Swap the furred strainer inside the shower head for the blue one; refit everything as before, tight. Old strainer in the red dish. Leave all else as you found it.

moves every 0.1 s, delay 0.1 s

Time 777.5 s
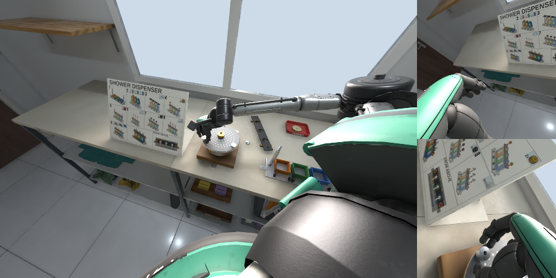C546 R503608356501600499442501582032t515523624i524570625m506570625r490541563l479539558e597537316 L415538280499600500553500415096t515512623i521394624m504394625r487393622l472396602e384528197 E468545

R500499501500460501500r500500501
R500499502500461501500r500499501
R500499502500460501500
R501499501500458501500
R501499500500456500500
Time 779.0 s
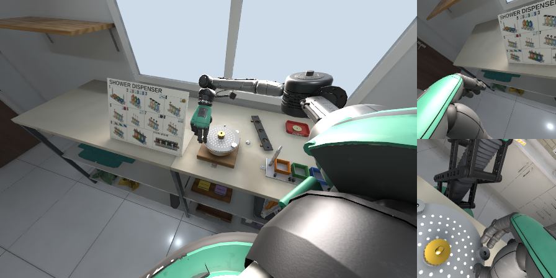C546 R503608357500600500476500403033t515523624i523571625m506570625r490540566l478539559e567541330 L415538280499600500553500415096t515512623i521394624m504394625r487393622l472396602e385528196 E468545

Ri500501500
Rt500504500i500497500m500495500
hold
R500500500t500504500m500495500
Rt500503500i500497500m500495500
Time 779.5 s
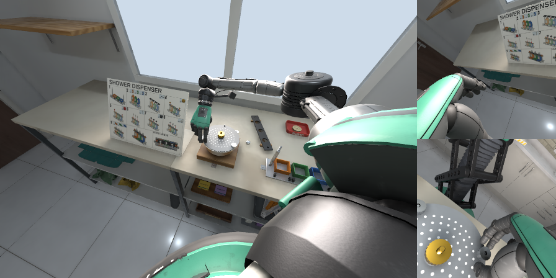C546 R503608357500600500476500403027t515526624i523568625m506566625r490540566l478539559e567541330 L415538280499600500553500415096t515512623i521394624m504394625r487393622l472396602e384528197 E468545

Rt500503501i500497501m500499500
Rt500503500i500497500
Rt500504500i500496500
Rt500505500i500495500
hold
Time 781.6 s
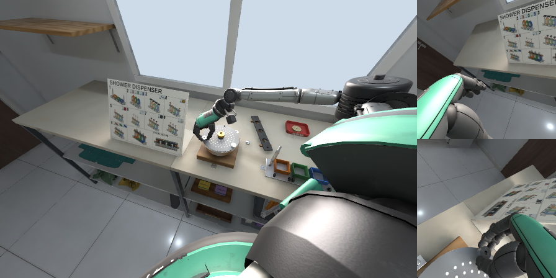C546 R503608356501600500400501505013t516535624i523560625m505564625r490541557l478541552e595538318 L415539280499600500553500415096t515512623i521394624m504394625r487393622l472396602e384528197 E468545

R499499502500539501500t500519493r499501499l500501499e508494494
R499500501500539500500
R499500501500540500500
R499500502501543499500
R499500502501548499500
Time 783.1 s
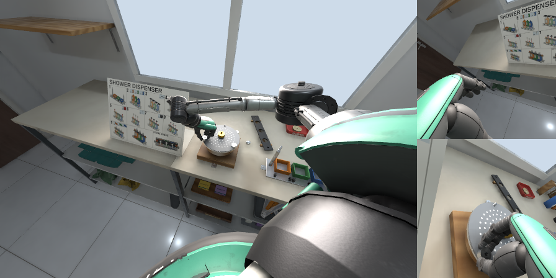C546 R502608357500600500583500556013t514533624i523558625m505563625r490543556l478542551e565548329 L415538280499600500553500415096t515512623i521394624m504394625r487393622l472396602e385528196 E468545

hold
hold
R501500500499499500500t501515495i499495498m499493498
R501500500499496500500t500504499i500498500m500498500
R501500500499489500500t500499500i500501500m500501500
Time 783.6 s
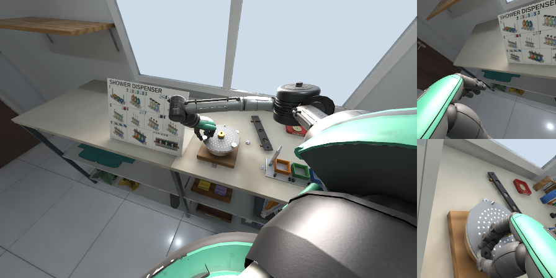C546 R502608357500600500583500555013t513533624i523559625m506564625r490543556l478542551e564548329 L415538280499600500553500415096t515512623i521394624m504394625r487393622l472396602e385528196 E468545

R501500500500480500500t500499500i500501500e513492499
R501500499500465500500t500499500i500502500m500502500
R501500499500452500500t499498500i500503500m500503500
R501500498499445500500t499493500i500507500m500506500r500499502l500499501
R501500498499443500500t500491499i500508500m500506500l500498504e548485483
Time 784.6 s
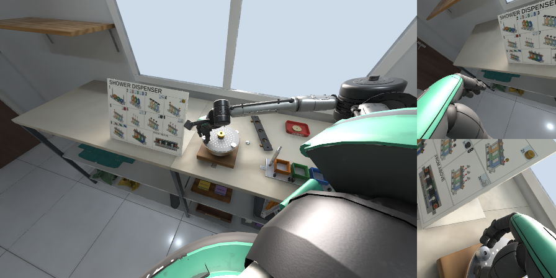C546 R503609357501600499442501582033t515523624i523570625m506571625r490541562l478539557e597538316 L415539280499600500553500415096t515512623i521394624m504394625r487393622l472396602e384528196 E468545

R501499500500456501500r500500502l500500502
R500498501500460501500r500500502
R500499502500461501500r500500502l500500501
R500499502500460501500
R500500502500459501500e486500511
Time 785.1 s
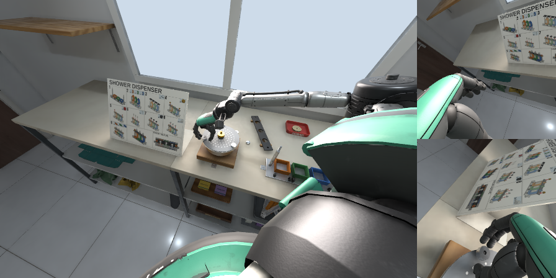C546 R503608357501600500405501530033t515523624i524570625m507570625r490541565l478539559e599537315 L415539280499600500553500415096t515512623i521394624m504394625r487393622l472396602e384528197 E468545

R501500501500457500500
R500499500500452500500
R500500499499447499500
R500500500499444500500
R500500500500443500500e452506522
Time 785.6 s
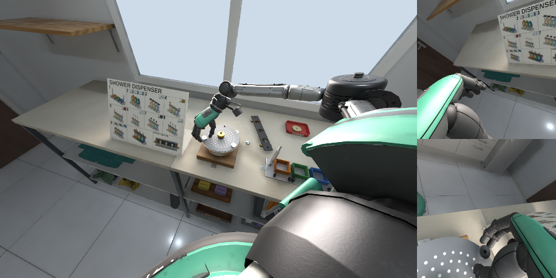C546 R503608357501600500413501450033t515523624i524570625m507570625r490541566l478539559e588539322 L415539280499600500553500415096t515512623i521394624m504394625r487393622l472396602e384528197 E468545

R500500500500443499500
R500499500500447499500
R500499500500465499500
R501499500500485499500
hold
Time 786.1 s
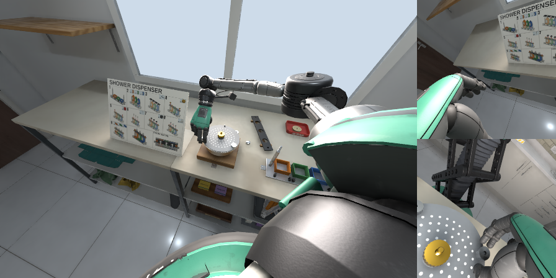C546 R503608357499600500475500403033t515523624i523570625m507570625r490541566l478539559e567542330 L415539280499600500553500415096t515512623i521394624m504394625r487393622l472396602e385528196 E468545

hold
hold
Rt500506500i500497501m500495500
R499500500
Rt500505500i500496500m500495500
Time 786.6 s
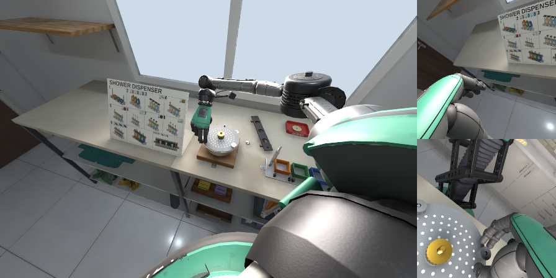C546 R503608357500600500476500403028t515526625i524569626m507568625r490541566l478539559e566542330 L415539280499600500553500415096t515512623i521394624m504394625r487393622l472396602e384528196 E468545

Rt500505500i500494500m500495500
Rt500504500i500494500m500495500
Rt500504500i500494500m500500499
Rt500505500i500494500
Rt500500499
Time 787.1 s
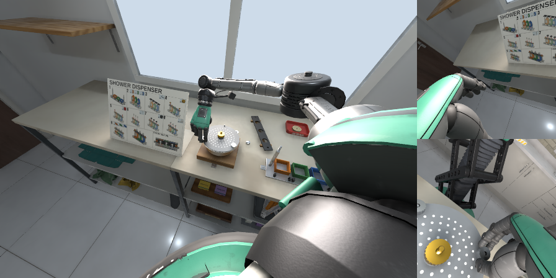C546 R503608357500600500476500403017t515532625i524561626m507565625r490541566l478539559e566542330 L415539280499600500553500415096t515512623i521394624m504394625r487393622l472396602e384528197 E468545

Rt501507497i499496498m500494498
Rt502513496i499493497m499490498r500500497l501500497
R500500500500504500500t502515496
R500500500500512500500r500500497
R500500500501526500500m500492497r500500497l501501497
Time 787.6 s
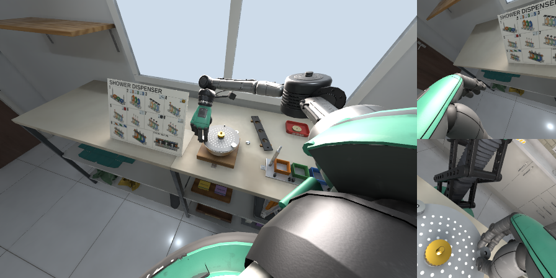C546 R503608357500600500472500404013t515534624i524559625m506564626r490541563l479539557e567542330 L415539280499600500553500415096t515512623i521394624m504394625r487393622l472396602e384528196 E468545

R501500500501542500500i498493498e539494489
R501500500501553501500t501514495i498492497r500500497l500501498
R500500500500557501500t501516494i498491496m500491496r500501497l500500498
R500500500500556501500t502518493i497490496m500489496l500500498
R500500501500554501500t502519493i497490496r500501498l500501498
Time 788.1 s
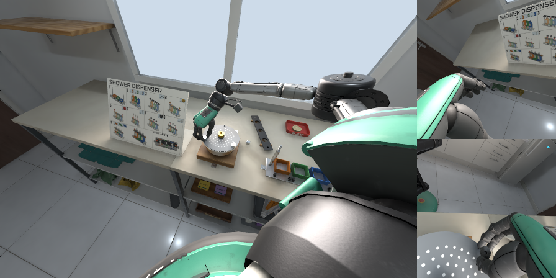C546 R503608357501600500412501452013t515534624i525559625m506563625r490541559l479540553e584540324 L415538280499600500553500415096t515512623i521394624m504394625r487393622l472396602e384528197 E468545

R499500501501551501500r500501498
R499500501501546501500i498489496l500501499e522490485
R499500501501541501500
R499500501500539501500
R499500501500538501500
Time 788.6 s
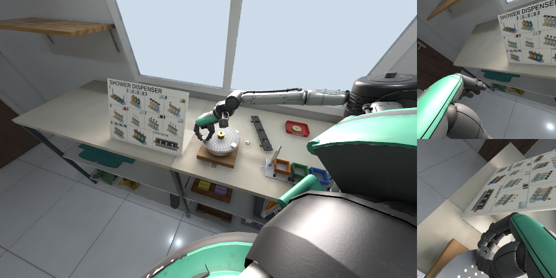C546 R503609357501600500405501531012t516534624i524560625m506563625r490542557l478541551e598536316 L415538280499600500553500415096t515512623i521394624m504394625r487393622l472396602e384528197 E468545

R499500501500540500500
R499500501500543500500
R499500501500548500500
R499500502500553500500
R499500502500556500500
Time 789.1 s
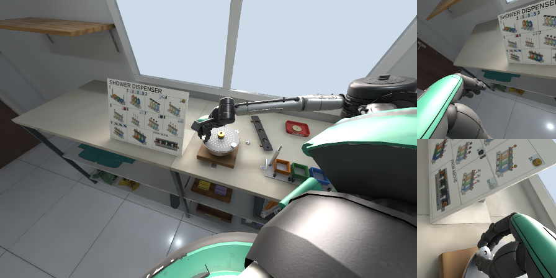C546 R503608357500600499451501587012t515534624i524559625m506563625r490542556l478541551e597538316 L415539280499600500553500415096t515512623i521394624m504394625r487393622l472396602e384528197 E468545

R499500503501557500500
R500500503501557500500
R500500503500558499500t501520493r499501499l500501499e450511520
R500500503500558499500
R501500502500558499500e452509512
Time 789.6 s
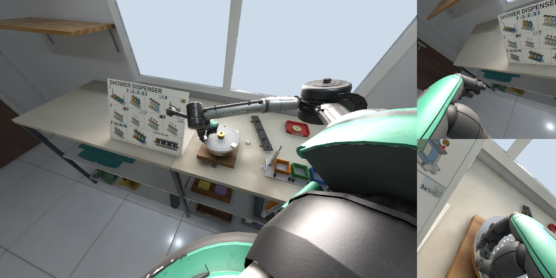C546 R502608357499600500546501589013t515533624i524558625m506562625r490543556l478542551e578544326 L415539280499600500553500415096t515512623i521394624m504394625r487393622l472396602e384528197 E468545

R501500501500546500500i498492497m500491496
R501500501499524500500
R501500501499507500500
hold
hold
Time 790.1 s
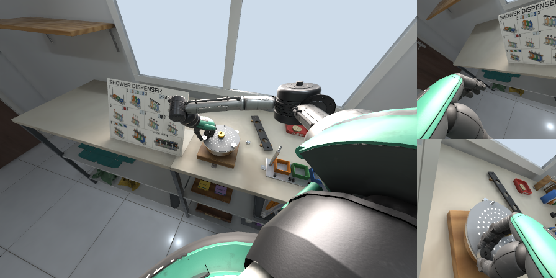C546 R502608357499600500584500555013t513533624i524558625m507563625r490543556l478542551e564547329 L415538280499600500553500415096t515512623i521394624m504394625r487393622l472396602e384528197 E468545

R501500500499499500500t503516495i499494498m499493497
R500500500499496500500t501505498i500498499m500497499
R500500500499489500500t500499500i500501500m500501500
R501500500500480500500t500499500
R501500500500465500500t500498500i499502500m500502500
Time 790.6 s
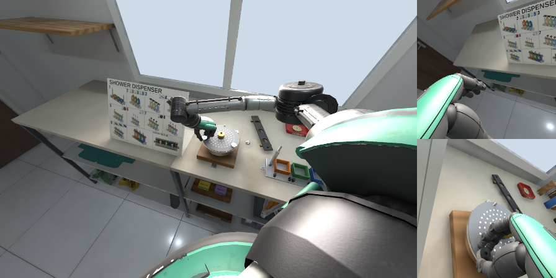C546 R502608357500600500578501563016t514531624i524559625m506564626r490543556l478542551e565547329 L415538280499600500553500415096t515512623i521394624m504394625r487393622l472396602e384528196 E468545

R500500499500452500500t499498500i500502500m500502500
R501500498500445500500t500495500i500507500m500505500r500499501l500499501
R501499498500443500500t500492500i500509500m500506500r500499502l501497503e547485483
R501499498500443500500t501494500m500504500r500498506l501498505
R501500499499444500500t501498500r500499504l501499503
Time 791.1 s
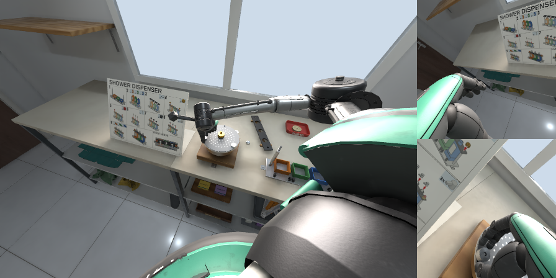C546 R502608357500600500504500600030t514524624i524567625m506570626r490542557l478540553e583542324 L415538280499600500553500415096t515512623i521394624m504394625r487393622l472396602e384528196 E468545

R501500499499445500500t501500500l500501504
R501500499500447501500r500498503l500499504
R501499500500452501500r500498503
R501499501500457501500r500499503l501499502
R501499502500460501500l501500501
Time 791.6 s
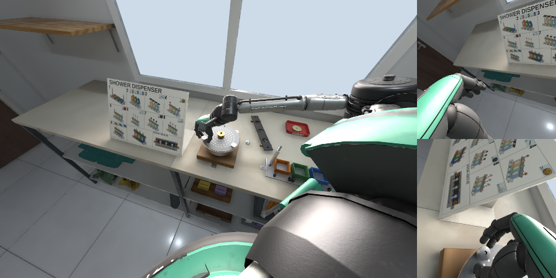C546 R503608356502600500424501565032t515523624i524570625m506570625r490539563l478539559e598537315 L415538280499600500553500415096t515512623i521394624m504394625r487393622l472396602e384528197 E468545

R501499502500461501500r500501501
R500499502500460501500r500501501
R500500501500458501500r500501501e486500511
R501500500500456500500
R500499500500451500500r500500501
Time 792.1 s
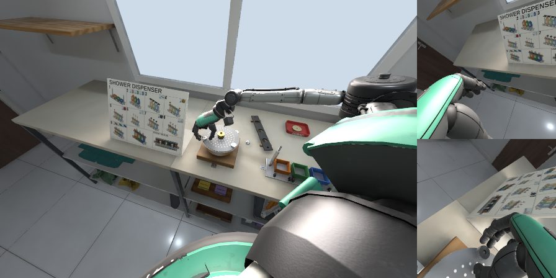C546 R503609357501600500400501500032t515523624i524570625m506570626r490540565l479539559e596537317 L415538280499600500553500415096t515512623i521394624m504394625r487393622l472396602e384528197 E468545

R500500500499446499500
R500500500499443499500
R500500500500443499500e453506521
R500500500500443500500
R500499501500448499500
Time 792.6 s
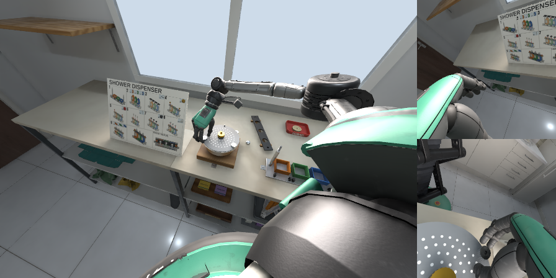C546 R503608357500600500440500420032t515523624i524570625m506571626r490540566l479539559e579541326 L415538280499600500553500415096t515512623i521394624m504394625r487393622l472396602e384528196 E468545

R500499500500467499500
hold
R502500500500498499500
hold
Ri500501501m500499500
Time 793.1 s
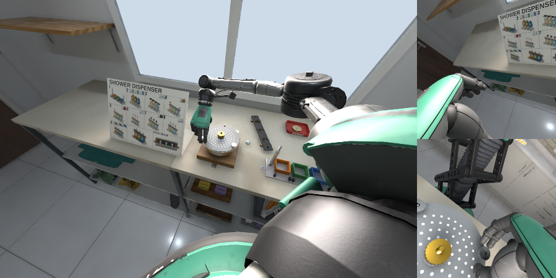C546 R503608357500600500476500403032t515523624i524570625m506571626r490540566l479539559e566542330 L415538280499600500553500415096t515512623i521394624m504394625r487393622l472396602e384528197 E468545

Rt500505500i500497501m500494500
Ri500496500
Rt500505500i500493500m500494500
Rt500504500i500494500m500494500
Rt500504500i500494500m500499500
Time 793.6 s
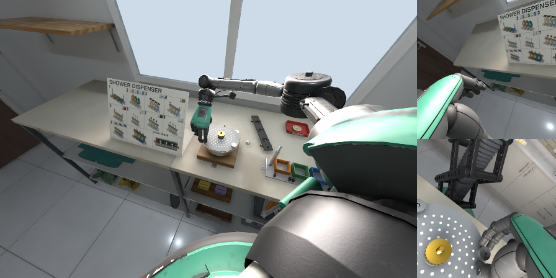C546 R503608357500600500476500403022t515528624i524565626m506565626r490540566l479539559e566542330 L415538280499600500553500415096t515512623i521394624m504394625r487393622l472396602e384528197 E468545

Rt500504500i500494500m500500499
Rt500504500i500493500
Rt500503499i499497499m500495499
Rt501511496i498494497m500491497r500501498l500501498
Rt502518493i498491495m499488495r500500497l501500497
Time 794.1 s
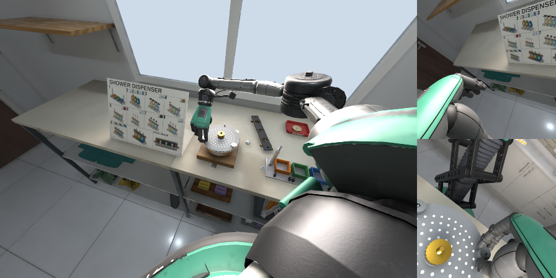C546 R503608357500600500475500403015t515532624i524560626m506564626r490540566l479539559e566542330 L415538280499600500553500415096t515512623i521394624m504394625r487393622l472396602e384528197 E468545

R500500500500505500500t502520493i498490496m499488495r500500497l501500497
R500500500500513500500t501512496i499494498m500491497r500500497l501500497e510496498
R500500500501528500500r500500497
R500500500501543500500t501513496i499494498r500500497l500500498
R500500500501553501500t501514496i498492498m499490496r500500497l500500498
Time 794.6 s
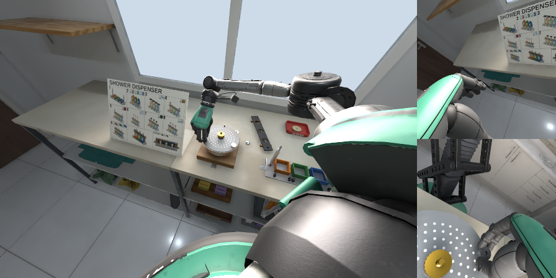C546 R503609357501600500451501413013t515533624i524559625m507564626r490540561l479539555e571541329 L415539280499600500553500415096t515512623i521394624m504394625r487393622l472396602e384528197 E468545

R500500501500557501500t501516494i498492497m499489495l500501498
R500500501500556501500t502518494i498491497m499488495r500501498l500501498e543490479
R499500502501554501500i498491496r500501498l500501498
R499500502501551501500i498490496m499487495
R500500502501546501500t500518493r500501499l500501499
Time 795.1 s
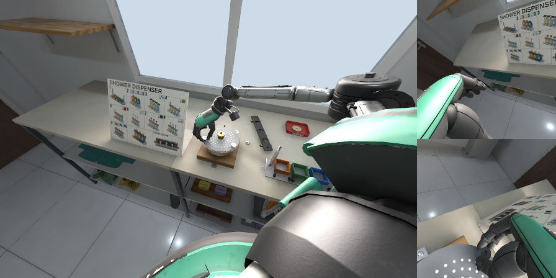C546 R503609356502600500401502488012t516534624i524558625m506563625r490541557l478541552e592538320 L415539280499600500553500415096t515512623i521394624m504394625r487393622l472396602e384528197 E468545

R500499502501542501500
R500499502501539501500
R500500502500539501500r499501499
R500500502500541500500
R500499502501544500500
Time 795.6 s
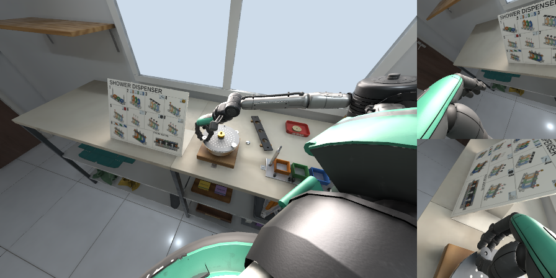C546 R503609356500600499417501556012t516534623i524558625m505562625r490542556l478542551e599537315 L415539280499600500553500415096t515512623i521394624m504394625r487393622l472396602e384528197 E468545

R500500502501548500500
R500500503501553500500
R500500503500556500500
R501500503500557500500
R501500502500557500500e454511522
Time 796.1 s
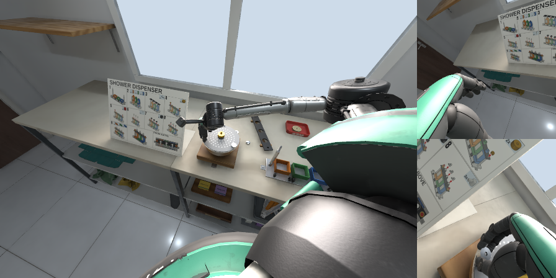C546 R502609357499600499491501600012t516533624i524557625m505562625r490542556l478542551e591541321 L415539280499600500553500415096t515512623i521394624m504394625r487393622l472396602e385528197 E468545

R502500502500557499500t499520493i498493498m500490496r500501500e451508520
R502500502500557499500
R502500501500557499500
R502500500500544499500e467510505
R502500499500523499500
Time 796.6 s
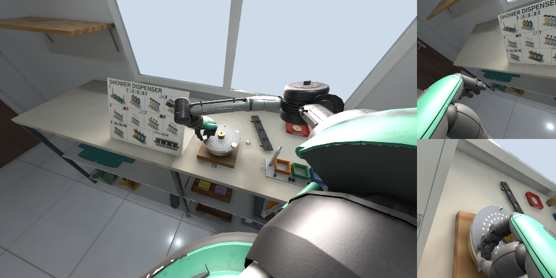C546 R502608357499600500577500563012t514533624i523556625m505562625r490543556l478542551e568547329 L415538280499600500553500415096t515512623i521394624m504394625r487393622l472396602e385528197 E468545

hold
hold
hold
R501500500499497500500t501514496i499495498m500492497
R501500500499495500500t500504499i500499499m500498499
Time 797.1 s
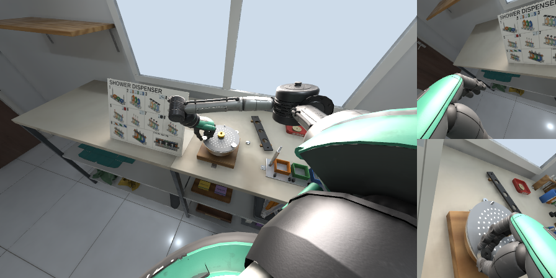C546 R502609357500600501584500554012t514533624i523557625m506562626r490543556l478542551e563548329 L415539280499600500553500415096t515512623i521394624m504394625r487393622l472396602e385528196 E468545

R501500500500488500500t500499500i500501500m500501500
R501500499500480500500t500499500i500502500m500501500
R501500499500465500500t500499500i500502500m500502500
R501500499499452500500t499499500i500502500m500503500
R501500499499444500500t500495499i500508500m500507500r500499502l500499501e546484488
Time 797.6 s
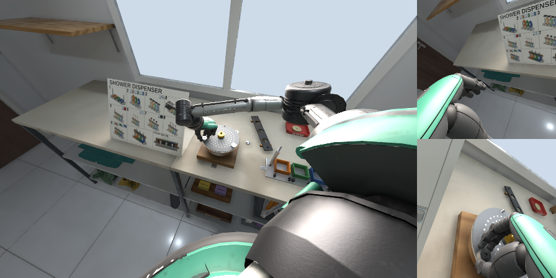C546 R502609357500600500559500581018t514529624i524559625m505564626r490543556l478542551e569546329 L415539280499600500553500415096t515512623i521394624m504394625r487393622l472396602e385528196 E468545

R501499498499443501500t500492500i500510501m500508500
R500499498500443501500t501492500i500509500m501507500r500498506l501498505
R500499498500443501500t501497500i500505500r500499504l501499504
R501500499500444501500t501501500m501499500
R501499499500446501500m500498500r500500502l500500502
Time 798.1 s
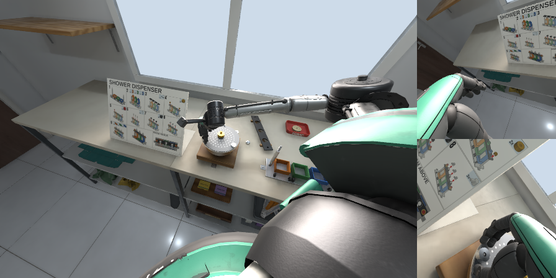C546 R502609357501600499467501594035t515522624i524570625m506573625r490541562l479540556e591540320 L415538280499600500553500415096t515512623i521394624m504394625r487393622l472396602e384528197 E468545

R501499499500451501500m500498500
R500499500500456501500r500500502l500500502
R500499501500460501500r500500502
R500499501500461501500r500500502l500500502e498497502
R501499501500460501500
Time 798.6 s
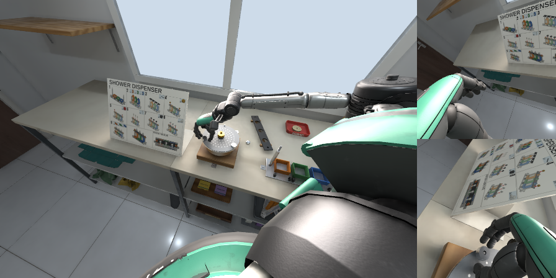C546 R503609357501600499409502542032t515523624i524570625m506570625r490541564l478539558e599537315 L415538280499600500553500415096t515512623i521394624m504394625r487393622l472396602e384528196 E468545

R501499501500458501500r500499501l501500501
R501500500500456500500
R500500500500451500500e473505518
R500500500500446500500
R499499501500443500500
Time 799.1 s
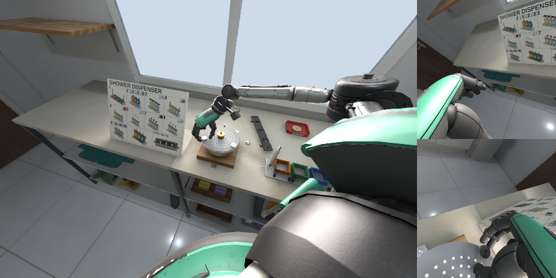C546 R503609357501600500406501466032t515523624i524570625m506570625r490540566l479539559e591539320 L415539280499600500553500415096t515512623i521394624m504394625r487393622l472396602e384528196 E468545

R500499500500443500500
R500499500500443499500e449505519
R501500500500448499500
R500499500500467499500
hold
